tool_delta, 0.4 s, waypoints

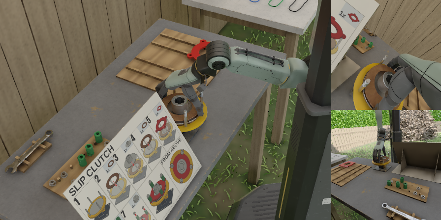R -21 1042 1106, -2 100 -4, -90 0 44, 115, tips 20 -21 143, 27 131 146, 5 131 147, -16 126 146. Base. Camera 1149, -4 69 72, 100 6 0

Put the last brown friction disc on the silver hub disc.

R500500507500500500500t498508502i499489504m501494501r501498501 B500500500
